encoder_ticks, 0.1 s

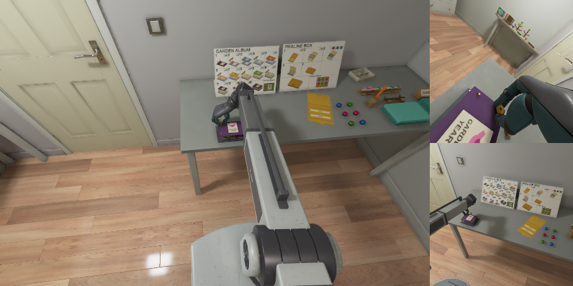R joints 6 79 208 37 -83 -100, 708 46 58, 0 0 -100, 2 100 0, 11, tips 9 35 121, 25 56 122, 8 65 123, -8 28 65, -17 31 56. Torso joints 675. Base. Camera 25 162 864, 57 -7 -82, -12 -99 0
2111,2941,208,2469,1099,906,11,9,35,121,25,56,122,8,65,123,-8,28,65,-17,31,56,675,0,0,2048

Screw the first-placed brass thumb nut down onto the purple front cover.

2110,2944,214,2465,1076,878,12,9,35,121,24,56,121,8,65,123,-8,28,64,-17,31,56,675,0,0,2048
